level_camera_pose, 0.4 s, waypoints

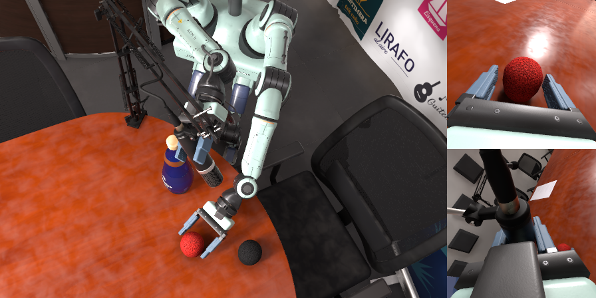R -33 797 376, -28 20 -94, -76 55 34, 44. L -28 1166 273, -65 41 -64, -71 0 71, 83. Camera 1211, 4 90 44, 100 -5 0
R492699344472520406424555534044 L493791318435541436429500571083

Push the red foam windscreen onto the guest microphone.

R492699344472520406424555534034 L489794315435541435429500571083
